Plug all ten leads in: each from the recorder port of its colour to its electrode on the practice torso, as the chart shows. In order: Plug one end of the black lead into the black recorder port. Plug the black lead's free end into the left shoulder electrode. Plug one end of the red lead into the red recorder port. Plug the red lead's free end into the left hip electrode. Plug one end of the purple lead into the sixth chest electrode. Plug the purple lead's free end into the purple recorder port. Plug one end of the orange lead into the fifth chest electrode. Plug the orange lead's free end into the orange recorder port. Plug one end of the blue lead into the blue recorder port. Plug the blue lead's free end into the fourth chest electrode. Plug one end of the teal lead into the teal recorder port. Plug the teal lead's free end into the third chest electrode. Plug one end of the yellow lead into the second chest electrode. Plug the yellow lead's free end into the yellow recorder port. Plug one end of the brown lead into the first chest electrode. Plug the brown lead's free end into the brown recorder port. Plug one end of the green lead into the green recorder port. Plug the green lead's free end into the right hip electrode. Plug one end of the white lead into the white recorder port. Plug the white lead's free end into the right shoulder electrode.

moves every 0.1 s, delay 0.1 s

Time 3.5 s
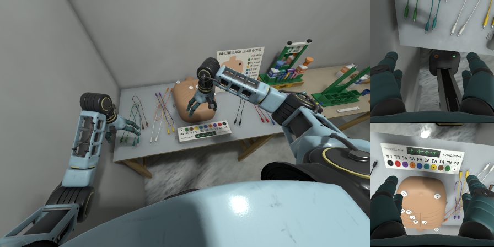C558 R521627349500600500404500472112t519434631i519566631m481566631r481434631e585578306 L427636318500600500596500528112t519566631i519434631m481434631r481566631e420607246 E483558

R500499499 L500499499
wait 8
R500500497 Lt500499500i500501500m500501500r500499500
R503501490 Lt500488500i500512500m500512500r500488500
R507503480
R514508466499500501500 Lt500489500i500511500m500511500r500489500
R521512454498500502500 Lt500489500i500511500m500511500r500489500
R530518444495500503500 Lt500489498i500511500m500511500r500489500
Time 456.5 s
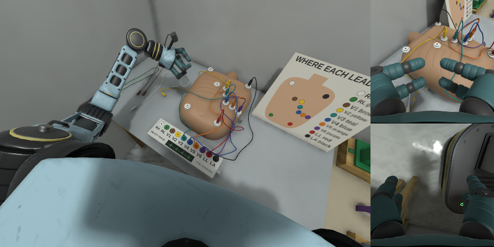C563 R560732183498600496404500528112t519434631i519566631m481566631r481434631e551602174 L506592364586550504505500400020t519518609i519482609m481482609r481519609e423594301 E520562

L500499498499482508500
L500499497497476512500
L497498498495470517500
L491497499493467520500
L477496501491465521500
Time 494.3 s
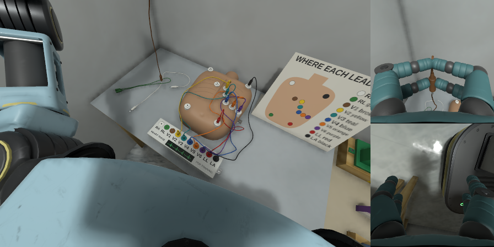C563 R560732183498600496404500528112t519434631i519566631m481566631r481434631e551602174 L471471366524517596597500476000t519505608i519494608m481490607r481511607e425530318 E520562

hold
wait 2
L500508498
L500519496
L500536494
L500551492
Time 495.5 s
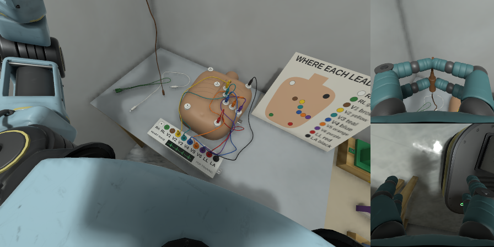C563 R560731183498600496404500528112t519434631i519566631m481566631r481434631e551602174 L472496363526518595596500473000t519505608i519494608m481490607r481511607e414548316 E520562

L531574503483520507500
L536572506482524508500
L539570508483527509500
L542568510486528508500
L544566510490529507500e505526495
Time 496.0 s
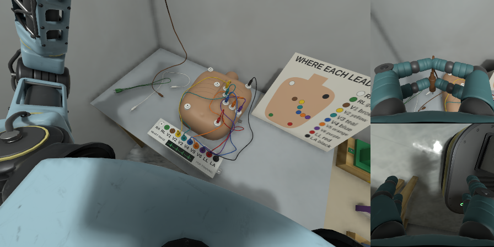C563 R560732183498600496404500528112t519434631i519566631m481566631r481434631e552602175 L484526364546540580586501450000t519505608i519494608m481490607r481511607e409562312 E520562

L547565510495529504500
L548564509499528501500
L551564508503525495500
L553562506508521490500
L556561503512516483500
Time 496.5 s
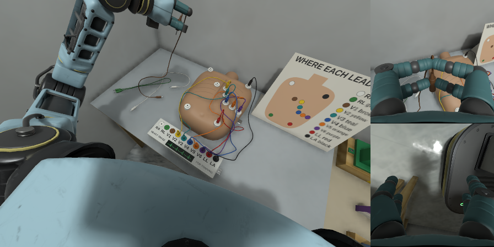C563 R560732183498600496404500528112t519434631i519566631m481566631r481434631e551602175 L502551367569548555562501421000t519505608i519494608m481490607r481511607e412573309 E520562

L558558499515511478500
L562554494515507476500
L564549490515505476500
L563548487512505479500
L558549486509505484500
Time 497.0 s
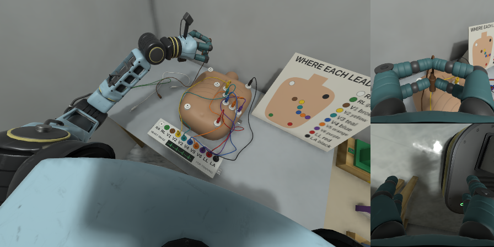C563 R560732183498600496404500528112t519434631i519566631m481566631r481434631e552602174 L525573367586520547548500412000t519505608i519494608m481490607r481511607e421592301 E520562

L546549488506504490500
L533546491
L520539494502502498500
L510531497
L504519499
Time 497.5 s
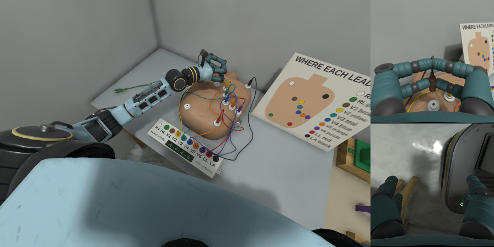C563 R560732183498600496404500528112t519434631i519566631m481566631r481434631e551602175 L542590363590503544544501410000t519505608i519494608m481490607r481511607e430600297 E520562

L501510500
hold
hold
hold
hold
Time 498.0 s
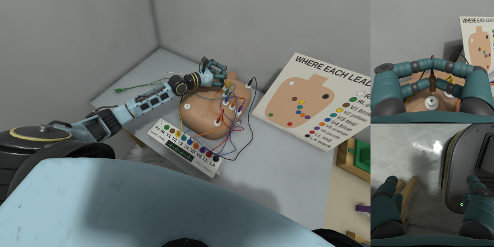C563 R560732183498600496404500528112t519434631i519566631m481566631r481434631e551602175 L544595363590503543543501410000t519505608i519494608m481490607r481511607e430598299 E520562

L499503499500500501500
L499506499501500502500
L499510499501500503500
L499511500501500503500
L499510500
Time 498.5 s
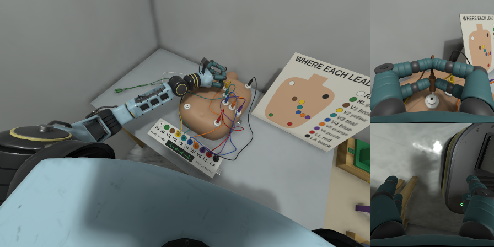C563 R560732183498600496404500528112t519434631i519566631m481566631r481434631e551602175 L543597363590504543543502410000t519505608i519494608m481490607r481511607e429598299 E520562

L499508500
L499507499
L499505500
L500504499
hold
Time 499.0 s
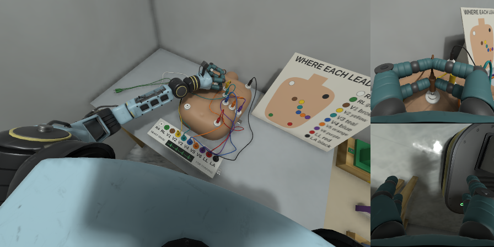C563 R560732183498600496404500528112t519434631i519566631m481566631r481434631e551602175 L543600363590506543543503410000t519505608i519494608m481490607r481511607e429598299 E520562

hold
L500501500
hold
hold
hold
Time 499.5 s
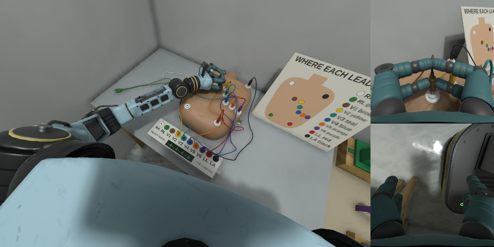C563 R560732183498600496404500528112t519434631i519566631m481566631r481434631e551602175 L543601363590506543543504410000t519505608i519494608m481490607r481511607e429598299 E520562

L499501499
L498503499
L497505499
L498507499
L498508499
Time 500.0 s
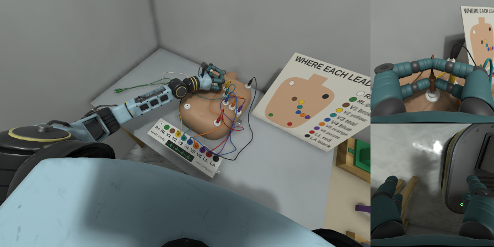C563 R560732183498600496404500528112t519434631i519566631m481566631r481434631e551602175 L543601363590506543543504410000t519505608i519494608m481490607r481511607e428597300 E520562

L499508499
L499508499
L500509500
L500510500
hold
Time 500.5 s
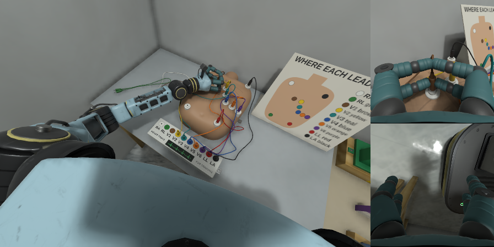C562 R560732183498600496404500528112t519434631i519566631m481566631r481434631e552602175 L543603364590505543543504410000t519505608i519494608m481490607r481511607e428596301 E520562

hold
hold
hold
hold
hold
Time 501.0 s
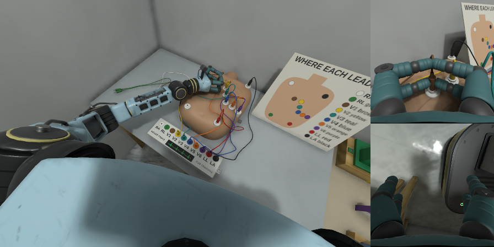C563 R560732183498600496404500528112t519434631i519566631m481566631r481434631e552602175 L543604364590506543543504410000t519505608i519494608m481490607r481511607e428596301 E520562

hold
hold
hold
L500503500
L500501500t500495495i500509492m500509493r500491493
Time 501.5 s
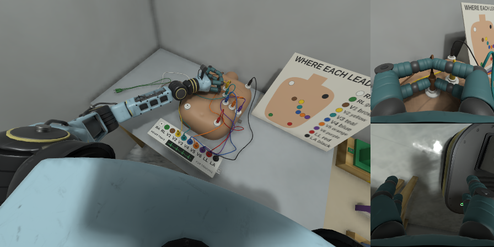C563 R560732183498600496404500528112t519434631i519566631m481566631r481434631e551602175 L543604364590506543543504410000t519505608i519494608m481490607r481511607e428596301 E520562

Lt500505499i500498498m500500498r500499498
Lt500512501i500489501m500493501r500506501
L496501498t500513502i500487502m500492502r500507502
L492499496t500511502i500488502m500492502r500507502
L487495493t500504501i500494501m500496502r500504502
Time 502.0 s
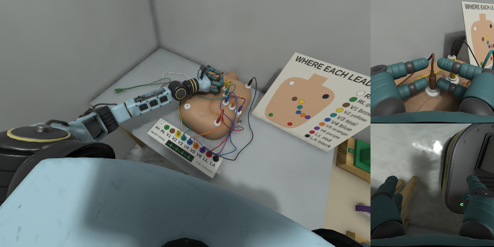C563 R560732183498600496404500528112t519434631i519566631m481566631r481434631e551602174 L542604363590506543543503410015t519516609i519485609m481484608r481516608e427596300 E520562

L485490491i500498500m500499501
L487479492500500501500t500499500
L489466495498499504500e499513485
L486460499496497507500r500499500e503512487
L478462503494495511500e500506493
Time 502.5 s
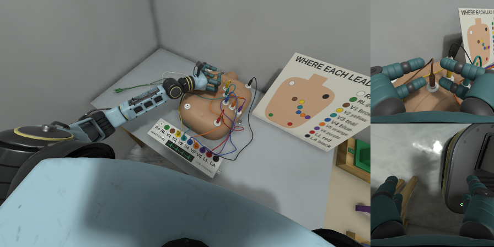C563 R560732183498600496404500528112t519434631i519566631m481566631r481434631e551602175 L538597360590508543543503410021t519518609i519481609m481482609r481519610e424598296 E520562

L466472506491493516500
L456483508489491520500
L452491509488491522500
L454495509487492521500
L463497507489494518500
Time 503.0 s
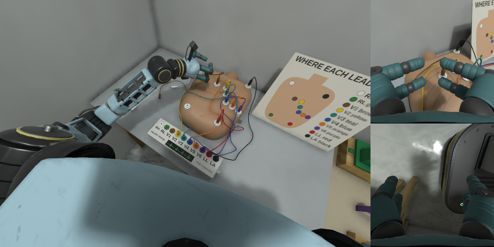C563 R560732183498600496404500528112t519434631i519566631m481566631r481434631e551602174 L524589363581533548550503414021t519518609i519481609m481482609r481518609e421597295 E520562

L472498505491495514500
L483499503
hold
hold
L499500500499500501500
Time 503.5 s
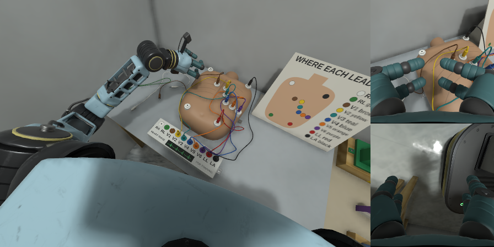C563 R560732183498600496404500528112t519434631i519566631m481566631r481434631e551602174 L515589365572549549554503416021t519518609i519481609m481482609r481518609e417592299 E520562

hold
hold
L495499500499500501500
L488498501498500503500
L474496505494499509500
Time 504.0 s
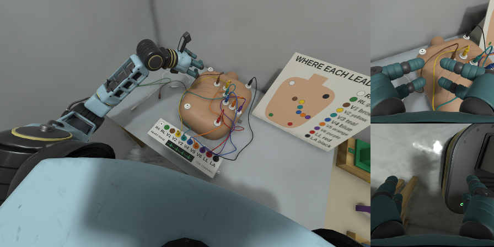C563 R560732183498600496404500528112t519434631i519566631m481566631r481434631e551602174 L514589365572550548554502416021t519518609i519481609m481482609r481518609e417592299 E520562

L460495509490497515500
L447495513486489518500
L441495514484480519500
L440497512482474519500
L442499510480471519500
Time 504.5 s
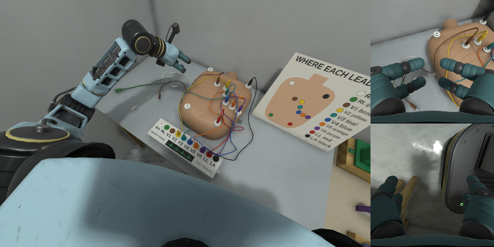C563 R560732183498600496404500528112t519434631i519566631m481566631r481434631e551602174 L497588369555569547564501423021t519518609i519481609m481482609r481518609e412585302 E520562

L448507507478471518500
L456516505476471517500
L464526503476470515500
L470533502476469514500
L473540502476467511500
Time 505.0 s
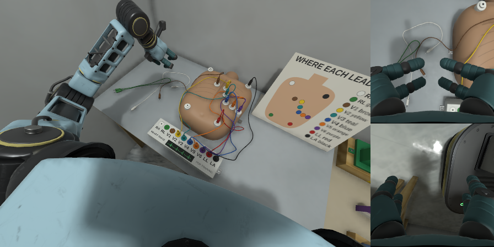C563 R560732183498600496404500528112t519434631i519566631m481566631r481434631e551602174 L478593372521590537588499452021t519518609i519481609m481482609r481518609e414579307 E520562

L476546501476466509500
L477553502477467506500e516507504
L477560502479469505500e514509501
L479565502483475503500e510511498
L481566501487482502500
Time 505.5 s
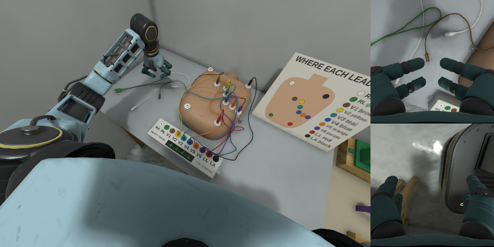C563 R560732183498600496404500528112t519434631i519566631m481566631r481434631e551602174 L468613373502599512600499493021t519518609i519481609m481482609r481518609e420580310 E520562

L487561500492489501500
L491553499
L496540499498498500500
L498527499
L499515499
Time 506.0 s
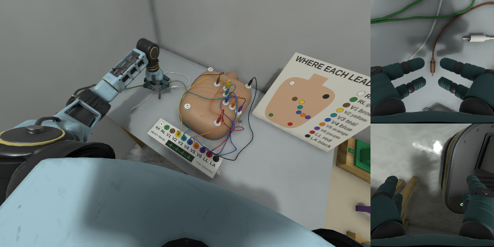C563 R560732183498600496404500528112t519434631i519566631m481566631r481434631e551602174 L464634373500600501600500506021t519518609i519481609m481482609r481518609e423585308 E520562

hold
hold
hold
hold
L502504499501502500500m500501500r500499500
L503509500501504500500t500499500i500501500
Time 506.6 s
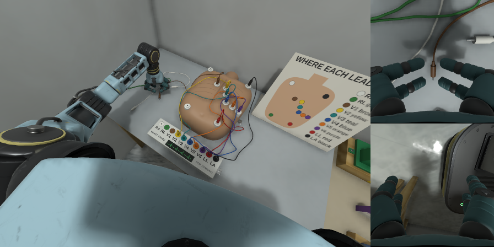C563 R560732183498600496404500528112t519434631i519566631m481566631r481434631e551602174 L463637373500600501600500506021t519518609i519481609m481482609r481518609e423586307 E520562

L503516500501505500500
L503520500501505500500
L502520499i500501500
L501518499
L500514500500501499500
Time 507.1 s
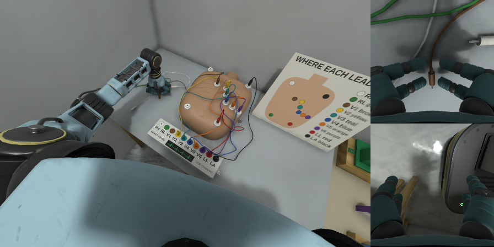C563 R560732183498600496404500528112t519434631i519566631m481566631r481434631e551602174 L464643373500600502600500500019t519517609i519483609m481483609r481517609e425588307 E520562

L500512500
L500508500
hold
L500505499t500495500i500505500m500504501r500496501
hold
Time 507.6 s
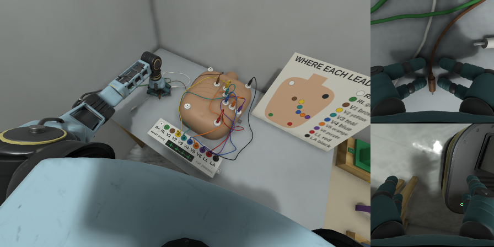C563 R560732183498600496404500528112t519434631i519566631m481566631r481434631e551602175 L464646374501600502600499500018t519517609i519483609m481483608r481516608e425589307 E520562

Lt500495500m500504501r500496501
Lt500495500i500504500m500504501r500496501
Lt500495500i500504500m500499501r500501501
Lt500495500i500504500
Lt500495500i500504500
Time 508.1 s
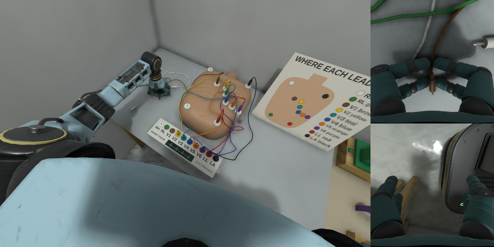C563 R560732183498600496404500528112t519434631i519566631m481566631r481434631e551602175 L464646373501600502600499499003t519509609i519490608m481488608r481512608e425589307 E520562

Lt500496501i500504501
Lt500496501i500504501
Lt500498498i500503498m500503499r500497499
Lt500494495i500510493m500510495r500490495
Lt500491491i500515487m500515489r500485489
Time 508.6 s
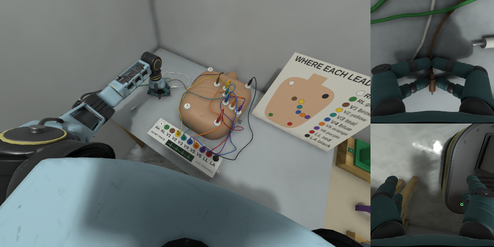C563 R560732183498600496404500528112t519434631i519566631m481566631r481434631e551602175 L464646374501600503600499499000t519506609i519491609m481487608r481513608e425589307 E520562

Lt500490491i500515487m500515489r500485489
Lt500491493i500514489m500514490r500486490
Lm500513491
hold
hold
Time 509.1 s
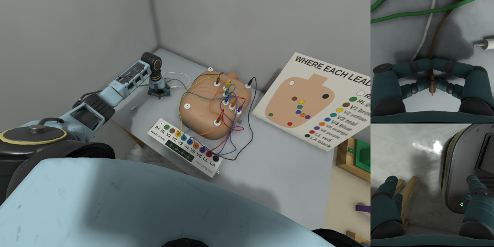C563 R560732183498600496404500528112t519434631i519566631m481566631r481434631e551602175 L464647373501600502600499500000t519505607i519494607m481489606r481511606e425589307 E520562

hold
hold
hold
hold
hold
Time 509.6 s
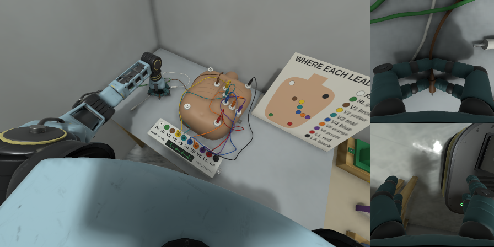C563 R560732183498600496404500528112t519434631i519566631m481566631r481434631e551602175 L464647373501600502600499500000t519505607i519494607m481489606r481511606e425589307 E520562

hold
hold
hold
hold
hold
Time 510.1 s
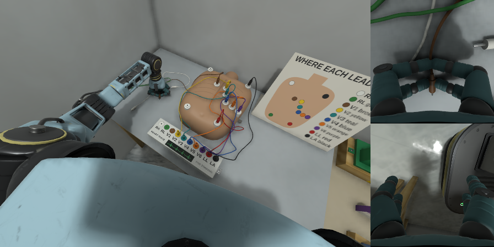C563 R560732183498600496404500528112t519434631i519566631m481566631r481434631e551602175 L464647373501600502600499500000t519505607i519494607m481489606r481511606e425589307 E520562

hold
hold
hold
hold
hold
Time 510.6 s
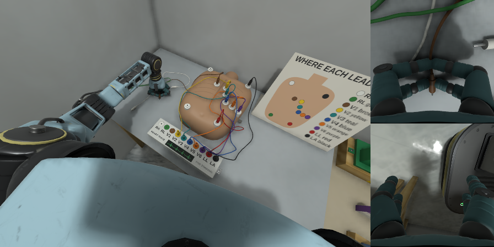C563 R560732183498600496404500528112t519434631i519566631m481566631r481434631e551602175 L464647373501600502600499500000t519505607i519494607m481489606r481511606e425589307 E520562

hold
hold
hold
hold
hold
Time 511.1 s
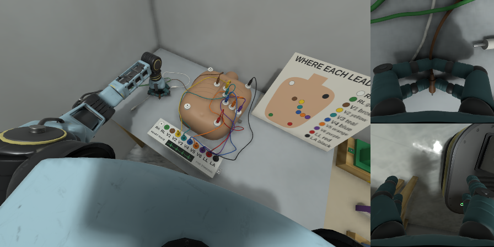C563 R560732183498600496404500528112t519434631i519566631m481566631r481434631e551602175 L464647373501600502600499500000t519505607i519494607m481489606r481511606e425589307 E520562

hold
hold
hold
hold
hold
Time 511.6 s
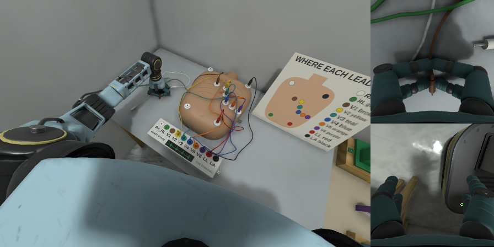C563 R560732183498600496404500528112t519434631i519566631m481566631r481434631e551602175 L464647373501600502600499500000t519505607i519494607m481489606r481511606e425589307 E520562

hold
hold
hold
hold
hold
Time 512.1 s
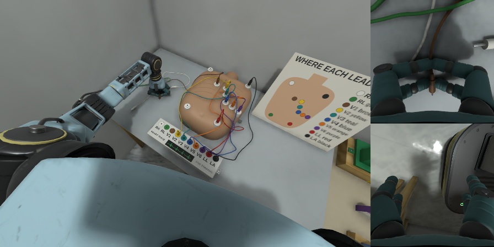C563 R560732183498600496404500528112t519434631i519566631m481566631r481434631e551602175 L464647373501600502600499500000t519505607i519494607m481489606r481511606e425589307 E520562

hold
hold
hold
hold
hold
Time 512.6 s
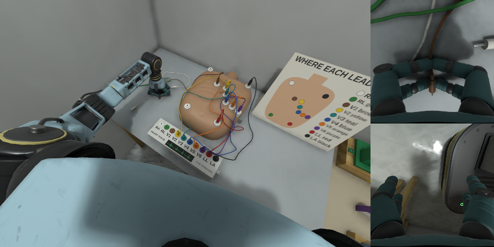C563 R560732183498600496404500528112t519434631i519566631m481566631r481434631e551602175 L464647373501600502600499500000t519505607i519494607m481489606r481511606e425589307 E520562

hold
hold
L500494499
L501483499501501501500
L504465497503504500500
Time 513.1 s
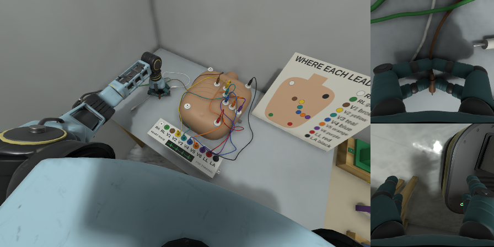C563 R560732183498600496404500528112t519434631i519566631m481566631r481434631e551602174 L464646373501600502600499499000t519505607i519494607m481489607r481510607e425589306 E520562

L508449495506510500500
L512436491510519499500m500514490e478486500
L515430488515527498500e474483499
L517429486518533496500
L518431484520536494500
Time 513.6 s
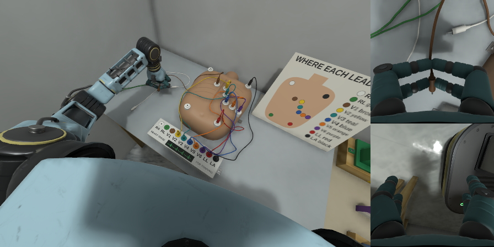C563 R560732183498600496404500528112t519434631i519566631m481566631r481434631e551602174 L468625371503599514598500480000t519505607i519494607m481489607r481510607e419585306 E520562

L519435482521537491500
L518439481521537489500
L518444478521537486500
L517448475520536484500
L518451472519536481500
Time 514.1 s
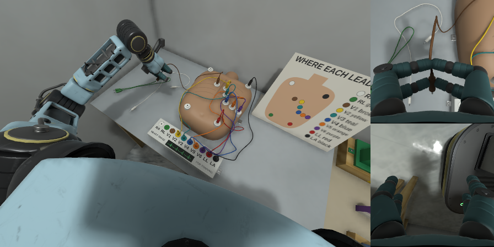C563 R560732183498600496404500528112t519434631i519566631m481566631r481434631e551602174 L476602365527590534577500437000t519505607i519494607m481489607r481511608e407580302 E520562

L518453469518535478500
L518455466516535476500
L519458463514534474500
L519463460512533472500r500486489
L519470457511532470500
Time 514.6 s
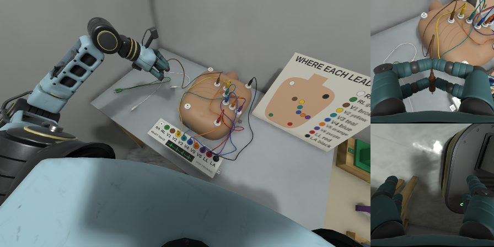C563 R560732183498600496404500528112t519434631i519566631m481566631r481434631e552602175 L483584353566569530541500409000t519504607i519494607m481490607r481511608e395576291 E520562

L517482452509529467500
L515495447507526465500
L511514443505519465500
L507531441504513467500
L503547443502508472500
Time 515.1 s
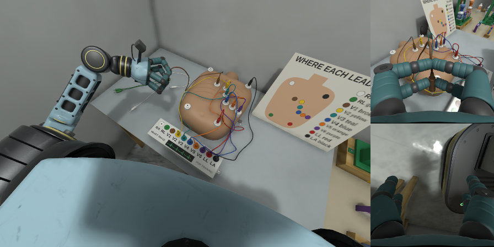C563 R560732183498600496404500528112t519434631i519566631m481566631r481434631e552602174 L490580333595532507507500400000t519504607i519494607m481490607r481511608e398592275 E520562

L501557446501505478500
L500563452500503484500
L500565458500502490500
L500561467
L500555476
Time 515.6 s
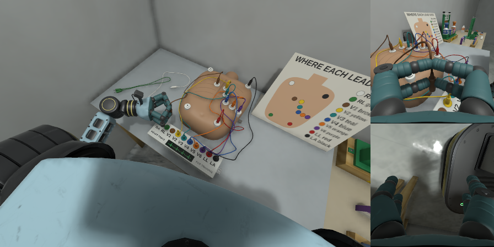C563 R560732183498600496404500528112t519434631i519566631m481566631r481434631e551602175 L491601314600506502502501400000t519504607i519494607m481490607r481511608e410604243 E520562

L500544485
L500533492
L500521496
hold
hold
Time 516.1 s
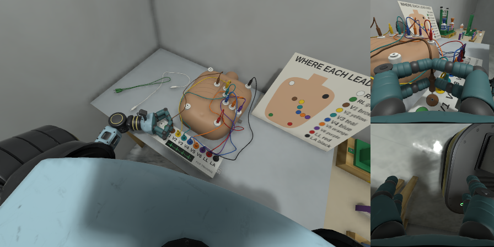C563 R560732183498600496404500528112t519434631i519566631m481566631r481434631e551602175 L490616309600505501501501400000t519504607i519494607m481490607r481511608e414604236 E520562

hold
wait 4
L501501501
hold
hold
hold
